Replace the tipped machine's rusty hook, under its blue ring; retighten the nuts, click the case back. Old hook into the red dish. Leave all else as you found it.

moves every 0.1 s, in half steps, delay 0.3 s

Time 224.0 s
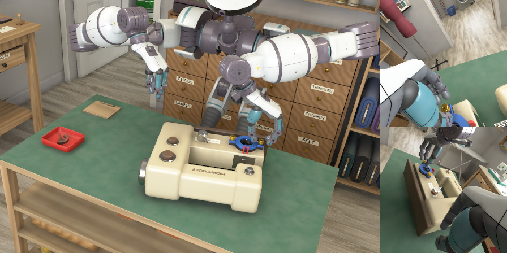C531 R479666584500600500561500421005t522540653i524577655m509554593e398660684 L570682546501600499400501498027t521466653i534418654m509419655e643609589

hold
hold
hold
hold
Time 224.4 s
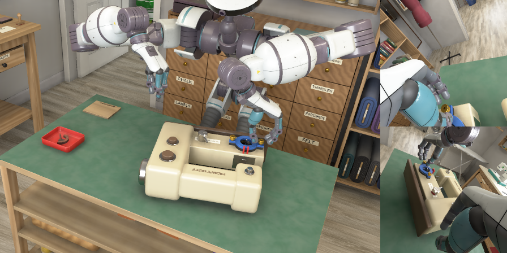C531 R479666584500600500561500421005t522540653i524577655m509554593e398660684 L570682547502600501401502483027t521466653i534418654m509419655e640608589

hold
L500502500t500498500i500502500m500503499
Lt500496500i500504500m500505499
Lm500505500
L502502499t500496500i500504500m500504500
Lt500497500i500504500m500504500
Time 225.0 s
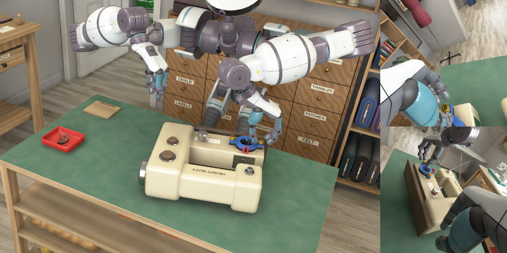C531 R479666584500600500561500421005t522540653i524577655m509554593e398660684 L570682547502600501401502484025t521465653i534419654m509420654e640608589

Lt500497500i500504500m500505500
Lt500502500i500504500
L500500500t500502500i500504500m500504500
Li500504500m500502500
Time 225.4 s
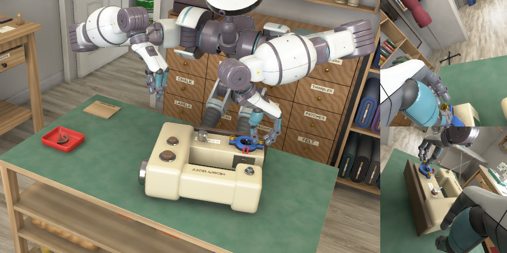C531 R479666584500600500561500421005t522540653i524577655m509554593e398660684 L570682546502600501401502484016t522461653i534425654m509426654e640608589

Li500505500m500499500
Li500505500m500499500
L498500501500504500500i500505500
L498500501500522500500t500497500i500501500m500502500
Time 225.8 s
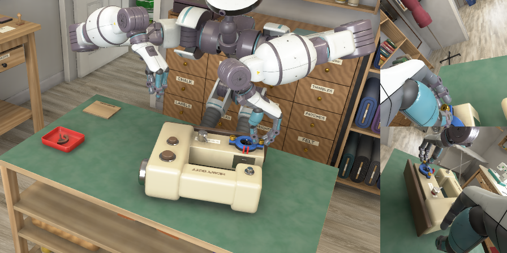C531 R479666584500600500561500421005t522540653i524577655m509554593e398660684 L570682546502600501401502484013t521463653i534429654m509429655e640608589

L500500500500546500500t501491498i499503498m500504498e521496510
L500500500498576501500t501486496i498505497m500507497
L500500500498598501500t501486496i498507497e570530514
L501500502499610503500t501486496m499507497e596566512
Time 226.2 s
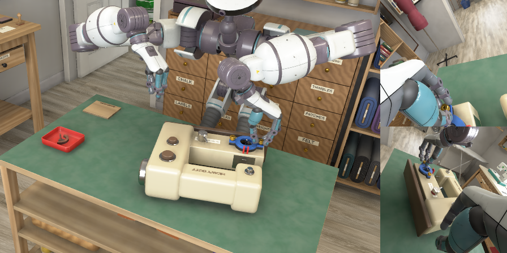C531 R479666584500600500561500421005t522540653i524577655m509554593e398660684 L570682546502600501400502493011t522462653i534432655m509429655e640608589

L501500502501612502500e609584517
L501500502499612503500i498508497e615598525
L501500502499612503500e617612533
L503498501499612503500
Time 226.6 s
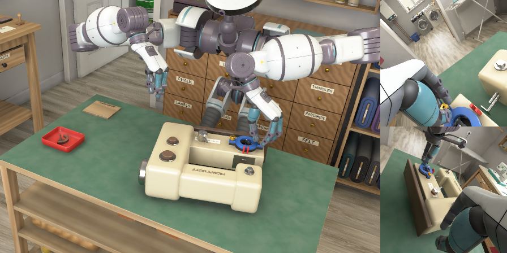C531 R479666584500600500561500421005t522540653i524577655m509554593e398660684 L570682546502600500418502557008t522459653i534432654m509430654e652613591

L504500500499612503500
L504498500499610503500
L504500500500606504500
L506500499500598504500
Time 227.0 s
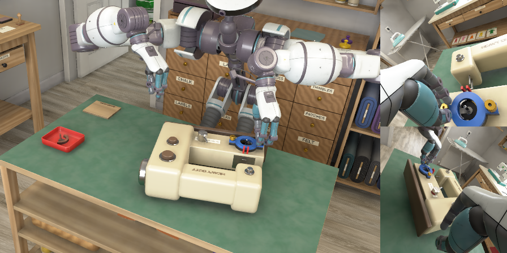C531 R479666584500600500561500421005t522540653i524577655m509554593e398660684 L569682547502600499480502598007t522459653i534432654m508430654e674632597

L506498499501590506500e547534544
L505500497502586504500t499487496
L504500498502586504500
L505500497502584504500
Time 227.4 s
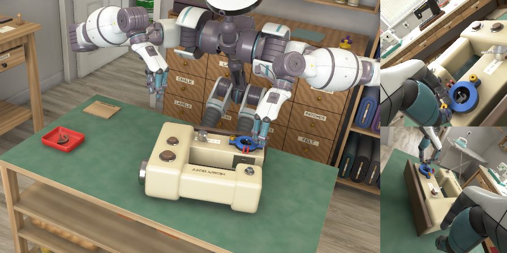C531 R479666584500600500561500421005t522540653i524577655m509554593e398660684 L569682547501600498549502587007t522459653i534432654m508431654e689644607

L504500496502584504500
L503500496504584503500e480496479
L503500496503586501500
L503500496503592501500
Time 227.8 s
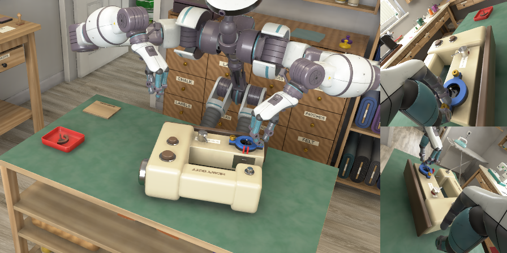C531 R479666584500600500561500421005t522540653i524577655m509554593e398660684 L570682547499600498589502545007t522458652i534432654m508430654e693648611

L503500496503598501500
L500500496503604501500e424490433
L500500496502610499500
L499500498501612497500e401482429
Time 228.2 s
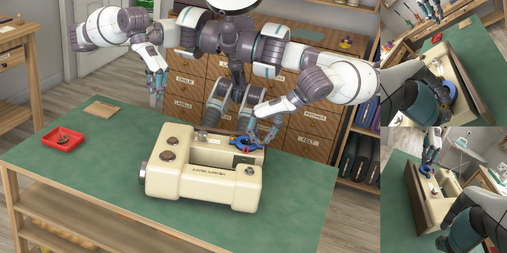C531 R479666584500600500561500421005t522540653i524577655m509554593e398660684 L570682547498600499599502485007t522458652i534432654m508430654e687647605

L499500498503612496500t499489497e397480433
L498498496503612496500e396476440
L499500498503612496500
L497498499501598497500e417466464
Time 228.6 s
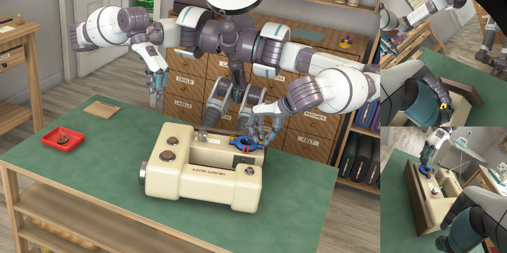C531 R479666584500600500561500421005t522540653i524577655m509554593e398660684 L570682547497600500563502422007t521458652i534432654m508430654e672646592

L497500499500578496500e434426484
L497498499498564496500e445394501
L498498501498560496500e446390509
L498498501499558498500e448400513
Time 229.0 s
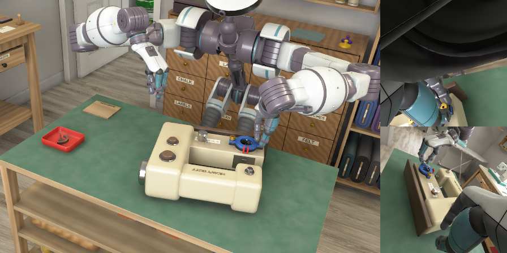C531 R479666584500600500561500421005t522540653i524577655m509554593e398660684 L570682547498600502496502400007t521458653i534432654m508430654e654642583

L498498501501556497500e454416514
L498498501501538497500e467446510
L498498501499518498500
hold
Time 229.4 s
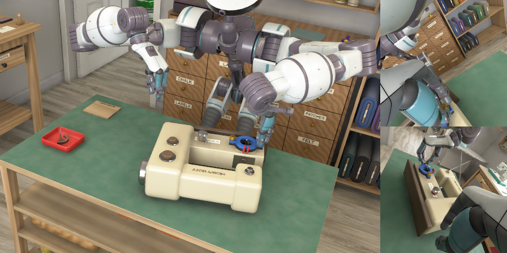C531 R479666584500600500561500421005t522540653i524577655m509554593e398660684 L570682547500600502457502410007t520459653i534432654m508430654e645622584

hold
Lt501489497i499506498m500506498
Lt500492498i499504499m500504499
Lt500493498
